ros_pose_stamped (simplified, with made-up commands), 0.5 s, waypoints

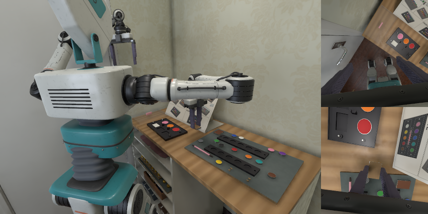R 340 -404 79, 0 -1 -100, 72 -70 0, 35. L 439 37 436, 0 0 -100, 0 -100 0, 128. Base. Camera -470 -430 480, 91 26 -33, 25 -97 -7
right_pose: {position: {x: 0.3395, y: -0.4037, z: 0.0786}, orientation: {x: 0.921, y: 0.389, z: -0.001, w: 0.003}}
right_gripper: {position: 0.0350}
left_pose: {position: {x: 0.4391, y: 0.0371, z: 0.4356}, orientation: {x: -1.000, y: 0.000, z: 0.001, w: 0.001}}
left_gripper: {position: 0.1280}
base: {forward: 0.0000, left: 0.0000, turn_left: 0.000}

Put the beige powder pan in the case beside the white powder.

right_pose: {position: {x: 0.3789, y: -0.2099, z: 0.0718}, orientation: {x: 0.926, y: 0.377, z: -0.001, w: 0.000}}
right_gripper: {position: 0.0260}
left_pose: {position: {x: 0.4393, y: 0.0370, z: 0.4355}, orientation: {x: -1.000, y: 0.000, z: 0.001, w: 0.000}}
